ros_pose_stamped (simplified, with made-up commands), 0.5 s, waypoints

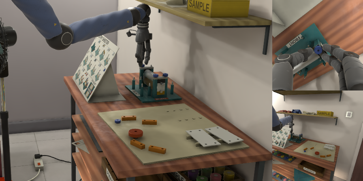R 944 -430 912, 5 0 -100, 98 20 5, 25, tips 0 -24 176, 15 23 178, -15 23 178. Base. Camera -1007 -1558 1464, 82 49 -30, 52 -85 4
pose: {position: {x: 0.9441, y: -0.4296, z: 0.9116}, orientation: {x: 0.630, y: 0.776, z: 0.018, w: 0.018}}
gripper: {position: 0.0248}
thumb: {thumb_x: 0.0000, thumb_y: -0.0244, thumb_z: 0.1764}
index: {index_x: 0.0152, index_y: 0.0227, index_z: 0.1781}
middle: {middle_x: -0.0152, middle_y: 0.0230, middle_z: 0.1782}
base: {forward: 0.0000, left: 0.0000, turn_left: 0.000}

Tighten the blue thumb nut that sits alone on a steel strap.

pose: {position: {x: 0.9462, y: -0.4324, z: 0.9084}, orientation: {x: 0.212, y: 0.977, z: 0.024, w: 0.004}}
gripper: {position: 0.0250}
thumb: {thumb_x: 0.0000, thumb_y: -0.0239, thumb_z: 0.1763}
index: {index_x: 0.0152, index_y: 0.0229, index_z: 0.1781}
middle: {middle_x: -0.0152, middle_y: 0.0237, middle_z: 0.1783}
